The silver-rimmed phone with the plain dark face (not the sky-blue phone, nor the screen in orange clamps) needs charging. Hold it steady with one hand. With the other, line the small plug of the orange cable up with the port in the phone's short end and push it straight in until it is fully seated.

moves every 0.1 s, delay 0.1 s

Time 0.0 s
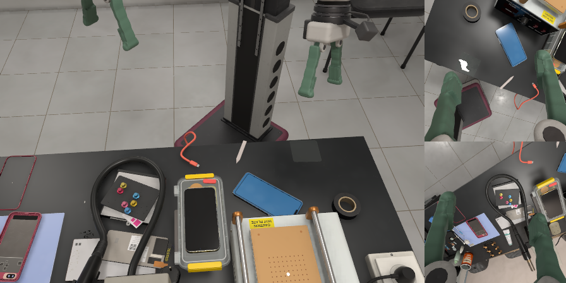C553 R451597387500600500576500434100e448556446 L553622376501590457430469435100e597533401

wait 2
L498501501500501500500
L496502501501503501500
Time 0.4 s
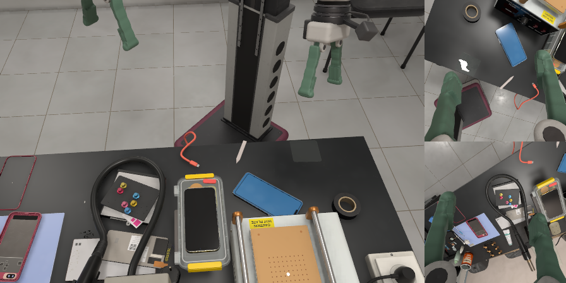C553 R451597387500600500576500434100e448556446 L553622376501590457430469435100e597533401

L494503501502504502500
L491504502502505503500
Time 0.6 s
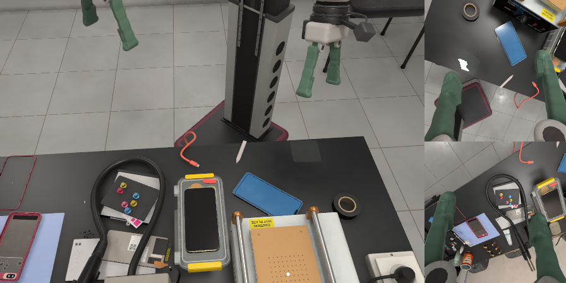C553 R451597387500600500576500434100e448555446 L552623377499590457429469437100e598535401

L487505502503508504500
L485505502503510505500
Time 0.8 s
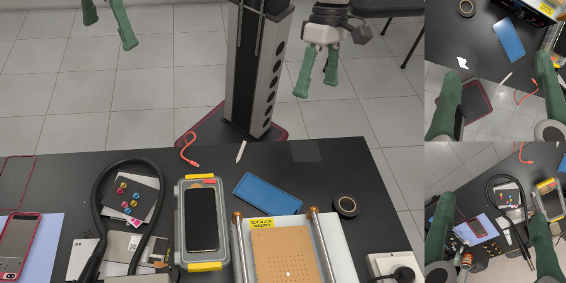C553 R451597387500600500576500434100e448555446 L550624377496591459427469439100e599537401

L482505502502511506500
L479505502502512507500
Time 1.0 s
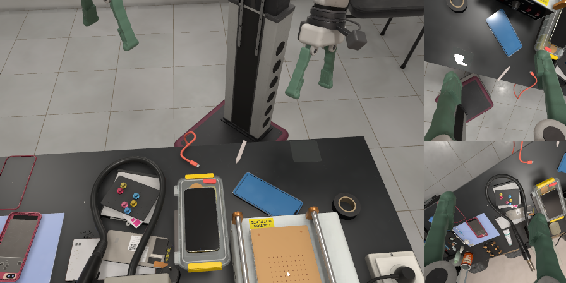C553 R451597387500600500576500434100e448555446 L547625377490592462424468444100e600539401

L476504502501514509500
L474503501500515510500
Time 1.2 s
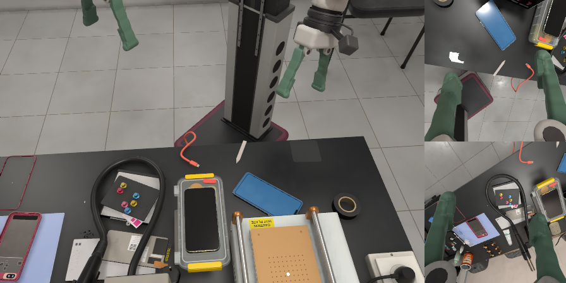C553 R451597387500600500576500434100e448555446 L542626378482592464421465450100e603544402

L472502500498516511500
L469499498496517513500
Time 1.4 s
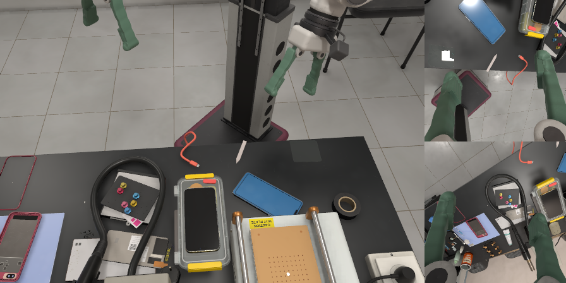C553 R451597387500600500576500434100e448555446 L536627378471590467418459460100e605549403

L468496496493517514500
L468494494491517514500
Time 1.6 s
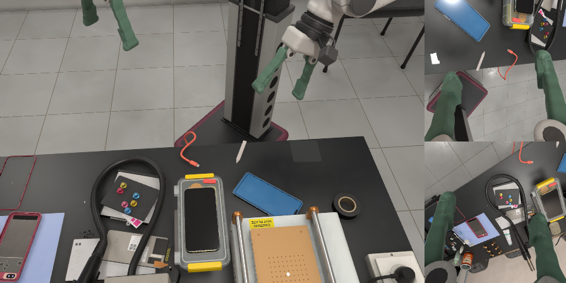C553 R451597387500600500576500434100e448555446 L530627378458586470418450472100e606556405

L468491493488516515500
L469488490485514516500
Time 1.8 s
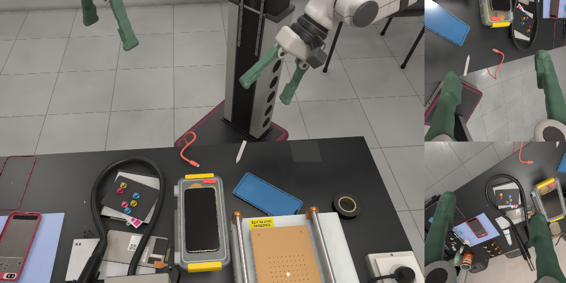C553 R451597387500600500576500434100e448555446 L523625376446579471421440486100e607564407

L471486488482512515500
L473485485480510515500
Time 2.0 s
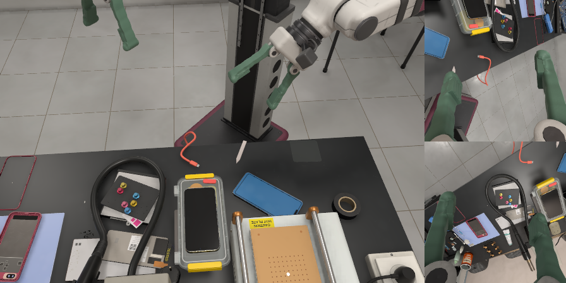C553 R451597387500600500576500434100e448555446 L516623374433568469428430501100e607573409

L476484483478507514500
L480484481476504513500
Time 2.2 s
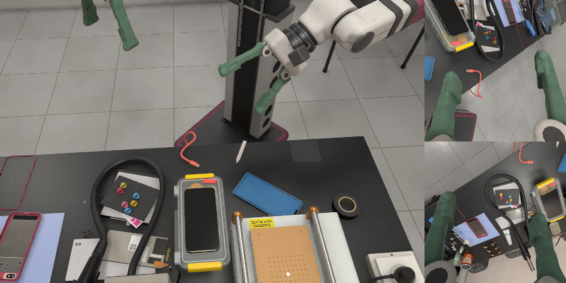C553 R451597387500600500576500434100e448555446 L509619371424555466437424517100e606582412

L484484479476500511500
L489486478476497509500
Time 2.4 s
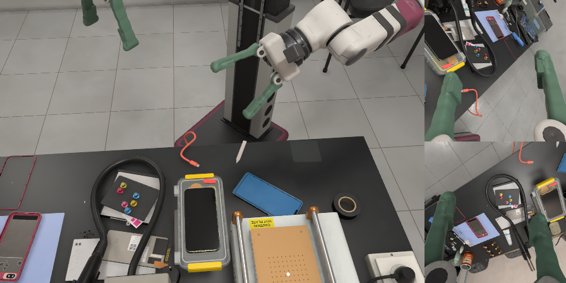C553 R451597387500600500576500434100e448555446 L506617368419544461444422529100e603591415

L492489478476494507500
L495493478476490505500
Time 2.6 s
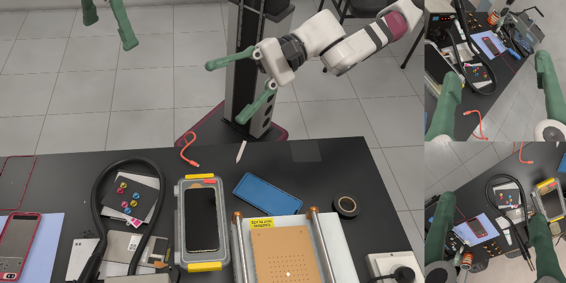C553 R451597387500600500576500434100e448555446 L502612362416526452451426546100e599599418

L498497478478488502500e472535520
L501502480481487499500e470531520
